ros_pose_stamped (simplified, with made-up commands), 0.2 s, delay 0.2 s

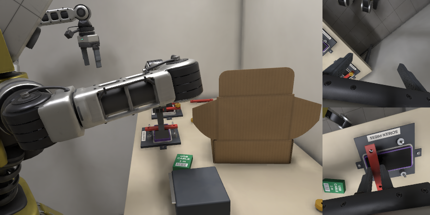R 453 -89 63, 0 0 -100, 62 79 0, 19. L 399 285 272, 0 0 -100, 0 100 0, 110. Base. Camera -22 -695 423, 58 73 -35, 76 -65 -9
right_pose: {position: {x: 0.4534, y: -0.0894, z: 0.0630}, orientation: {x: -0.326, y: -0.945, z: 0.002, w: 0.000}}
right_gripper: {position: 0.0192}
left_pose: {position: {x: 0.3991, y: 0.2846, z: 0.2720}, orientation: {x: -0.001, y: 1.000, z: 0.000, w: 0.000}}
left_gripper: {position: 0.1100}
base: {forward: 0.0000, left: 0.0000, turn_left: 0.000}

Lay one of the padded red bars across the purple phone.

right_pose: {position: {x: 0.4536, y: -0.0897, z: 0.0547}, orientation: {x: -0.326, y: -0.945, z: 0.003, w: 0.001}}
right_gripper: {position: 0.0112}
left_pose: {position: {x: 0.3990, y: 0.2846, z: 0.2720}, orientation: {x: -0.001, y: 1.000, z: 0.000, w: 0.000}}
base: {forward: -0.0001, left: 0.0000, turn_left: 0.000}
